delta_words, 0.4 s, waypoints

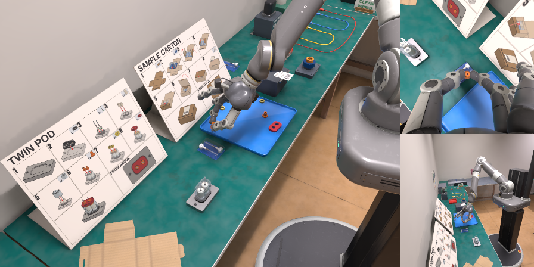R 42 755 862, -55 84 -6, -21 -7 98, 8, tips 0 -16 176, 30 111 167, 0 15 178, -30 114 166. Camera 880, -1 68 73, 100 1 0

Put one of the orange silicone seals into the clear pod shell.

R left 32 up 15 near 155 tipnear 1 ccw 22 tipleft 1 close 8t500504499i500500500m500495498r500504497
